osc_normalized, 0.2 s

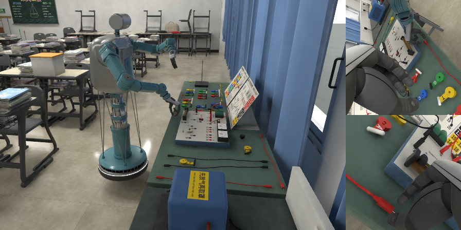R 530 -244 27, 0 0 -100, 100 -5 -1, 9, tips 15 29 124, 15 64 125, 6 43 74. L 489 144 303, 34 3 -94, -8 100 0, 18, tips 15 -30 124, 24 -64 125, 7 -63 125. Base. Camera 743 -1997 759, -12 91 -39, 99 13 0

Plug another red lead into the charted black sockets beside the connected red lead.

[-0.002, 0.032, -0.037, 0.000, 0.000, 0.000, 0.81, 0.000, 0.000, 0.000, 0.000, 0.000, 0.000, 0.000, 0.000, 0.000, 0.000, 0.000, 0.000, 0.000, 0.000, 0.000, 0.62, 0.000, 0.000, 0.000, 0.000, 0.000, 0.000, 0.000, 0.000, 0.000, 0.000, 0.000, 0.000]
